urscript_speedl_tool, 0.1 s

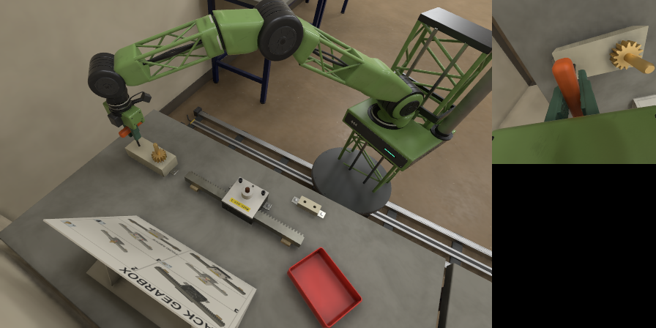R -344 674 594, 0 100 1, 85 0 -53, 17. Base. Camera 763, 3 81 59, 100 -4 0

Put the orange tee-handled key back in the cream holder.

speedl(in_tool([-0.004, -0.003, 0.028, 0.00, 0.00, 0.00]), a=5)
rq_move(255)
set_base([0.000, 0.000, 0.00])
